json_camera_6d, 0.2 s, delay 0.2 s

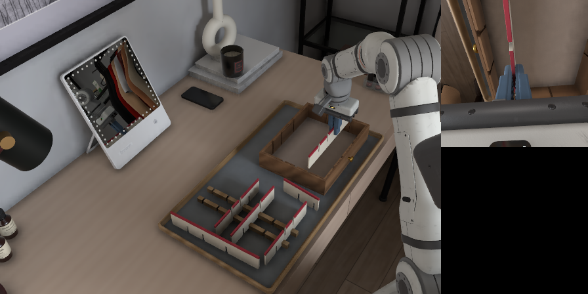R 327 -50 1384, 13 67 73, -80 -36 48, 3. Camera 1779, -6 -74 -67
{"arm": {"position": [0.327, -0.050, 1.384], "rotation": [-0.589, 0.642, -0.491, -0.798, -0.363, 0.481], "gripper": 0.003}}

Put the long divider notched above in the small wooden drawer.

{"arm": {"position": [0.329, -0.027, 1.405], "rotation": [-0.588, 0.643, -0.491, -0.798, -0.364, 0.481], "gripper": 0.000}}
